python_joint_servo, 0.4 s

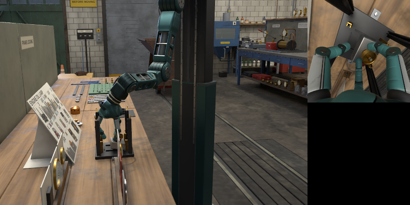R joints -10 14 81 -36 -74 -125, 494 3 75, -6 -8 -100, -74 68 -1, 44, tips 0 -32 152, 28 16 152, -24 14 150. Torso joints 826. Base. Camera 1306 970 517, -73 -65 -23, -66 75 -1
arm.servo_j([-0.181, 0.244, 1.407, -0.625, -1.294, -2.185])
arm.gripper.move(0.044)
arm.move_thumb(0.000, -0.032, 0.152)
arm.move_index(0.028, 0.016, 0.152)
arm.move_middle(-0.024, 0.014, 0.150)
torso.move(0.826)
base.move(0.000, 0.000, 0.000)

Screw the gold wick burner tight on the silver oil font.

arm.servo_j([-0.191, 0.244, 1.383, -0.637, -1.322, -2.135])
arm.gripper.move(0.035)
arm.move_thumb(0.000, -0.023, 0.152)
arm.move_index(0.027, 0.015, 0.152)
arm.move_middle(-0.022, 0.012, 0.153)
